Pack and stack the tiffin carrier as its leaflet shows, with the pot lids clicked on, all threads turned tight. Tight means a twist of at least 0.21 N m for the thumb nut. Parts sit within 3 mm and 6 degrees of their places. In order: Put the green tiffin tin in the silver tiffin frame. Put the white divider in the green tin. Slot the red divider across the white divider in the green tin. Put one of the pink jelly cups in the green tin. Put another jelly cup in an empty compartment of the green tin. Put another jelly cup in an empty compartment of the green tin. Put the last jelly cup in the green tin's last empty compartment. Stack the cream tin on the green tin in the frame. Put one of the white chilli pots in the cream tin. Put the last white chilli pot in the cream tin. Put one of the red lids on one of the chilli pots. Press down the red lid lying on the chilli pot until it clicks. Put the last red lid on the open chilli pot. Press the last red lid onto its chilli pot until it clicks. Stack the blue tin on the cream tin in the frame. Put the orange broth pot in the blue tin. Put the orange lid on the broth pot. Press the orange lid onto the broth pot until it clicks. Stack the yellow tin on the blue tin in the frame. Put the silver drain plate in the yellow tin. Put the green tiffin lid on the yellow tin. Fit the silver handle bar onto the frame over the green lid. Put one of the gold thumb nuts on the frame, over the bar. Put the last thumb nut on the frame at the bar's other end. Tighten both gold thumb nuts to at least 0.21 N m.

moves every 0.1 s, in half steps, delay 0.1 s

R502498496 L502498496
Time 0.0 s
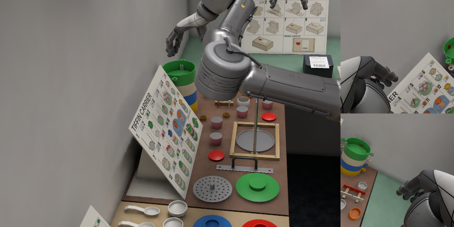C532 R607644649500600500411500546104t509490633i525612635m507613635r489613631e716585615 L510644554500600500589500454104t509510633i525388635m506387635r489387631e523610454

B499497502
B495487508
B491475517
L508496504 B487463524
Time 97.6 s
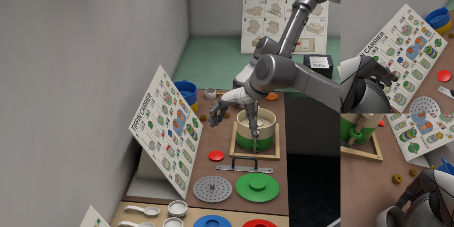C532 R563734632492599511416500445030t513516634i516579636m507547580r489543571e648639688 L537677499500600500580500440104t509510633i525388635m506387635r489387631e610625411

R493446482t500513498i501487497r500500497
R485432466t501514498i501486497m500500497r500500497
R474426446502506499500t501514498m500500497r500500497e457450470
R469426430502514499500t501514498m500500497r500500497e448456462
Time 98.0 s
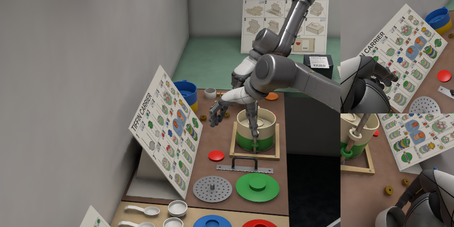C532 R560721625493599511415500447029t513517634i516577635m507547576r489543567e644630685 L537677499500600500580500440104t509510633i525388635m506387635r489387631e610625411

R467430419500524500500t501514498m500500497r500500497e440470456
R470436413500530500500t501514498m500500497r500501497
R475440409501534502500t501514498m500500497r500501497
R481450407501536502500t501514498m500500497r500501497
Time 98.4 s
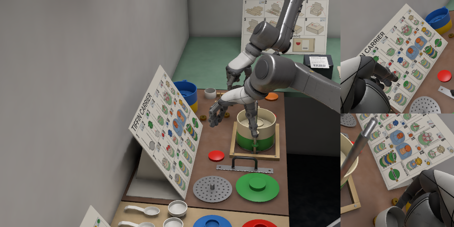C532 R553708607495599513406500466028t513517634i516577635m507547572r489544563e631625675 L537677499500600500580500440104t509510633i525388635m506387635r489387631e610625411

R485454406500536500500t501514498m500500497e425484424
R494462404500536500500t501514498m500501498r500501498e425478412
R508474406501536502500t501514498m500501498
R523488411501534502500t501514498m500501499r499502499
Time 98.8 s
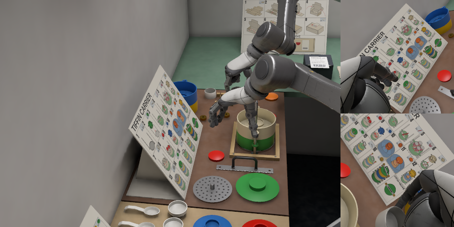C532 R551700587499599514400500492029t513517634i516577635m507548569r489545561e616621659 L537677499500600500580500440104t509510633i525388635m506387635r489387631e610625411

R541506430500530500500t501514498m500501499
R553526451500526500500t501514498
R556546477500522500500t501514498e474530465
R552558494502520499500t500514498e479536471
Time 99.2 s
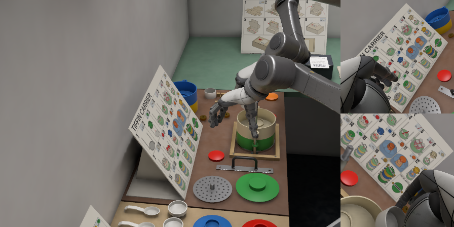C532 R561705575501599513401500513029t513517634i516577635m507549568r489547560e608625648 L537677499500600500580500440104t509510633i525388635m506387635r489387631e610625411

R534554501502514499500t500514498e485538481
R516544500t500514498e490534488
R506524501500502500500t500514498
Rt500514498
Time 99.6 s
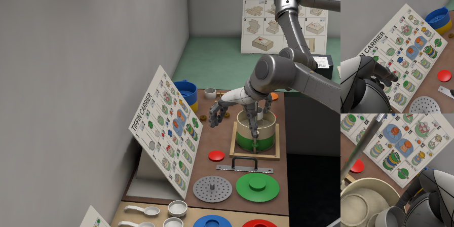C532 R565714575503599514402500519029t513517634i516577635m507549568r488547560e605631645 L537677499500600500580500440104t509510633i525388635m506387635r489387631e610625411

Rt500514498
Rt500514498
R501500502t500514498
R503508503t500514498
R504516502t500514498
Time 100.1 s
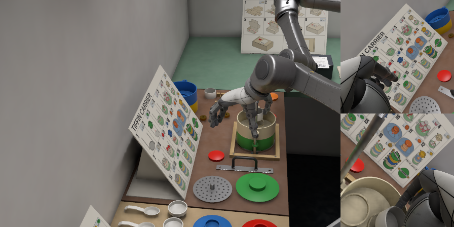C532 R565715575502599514402500519029t513517634i516577635m507549568r488547560e605631645 L537677499500600500580500440104t509510633i525388635m506387635r489387631e610625411

R506518501t500514498i502486497
R504516502t500514498
R501514502t500514498
R501514502t500514498
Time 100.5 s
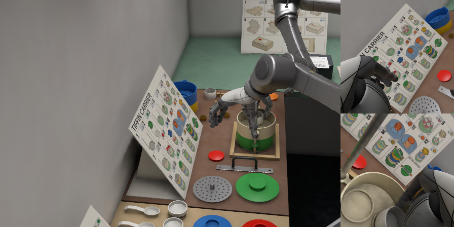C532 R565719575503599514402500519029t513517634i517577635m507549568r488547560e605634645 L537677499500600500580500440104t509510633i525388635m506387635r489387631e610625411

Rt500514498
Rt500514498
Rt500514498
Rt500514498
Rt500511499i501490498
R503500500t500504500i500496500
Rt500499500i500501500
hold
